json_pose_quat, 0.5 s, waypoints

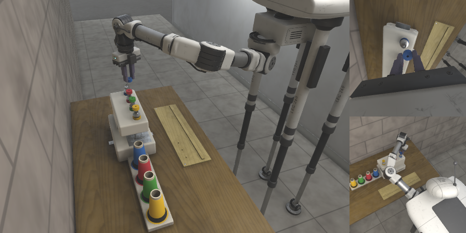R 799 -139 266, 0 -1 -100, -89 -45 0, 25. Base. Camera 949 869 775, -27 -77 -58, -94 33 0
{"arm": {"position": [0.799, -0.139, 0.266], "rotation": [0.003, 0.853, -0.522, 0.002], "gripper": 0.025}, "base": [0.000, 0.000, 0.000]}

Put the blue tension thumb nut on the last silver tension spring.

{"arm": {"position": [0.814, -0.147, 0.257], "rotation": [-0.001, 0.864, -0.504, 0.004], "gripper": 0.000}}
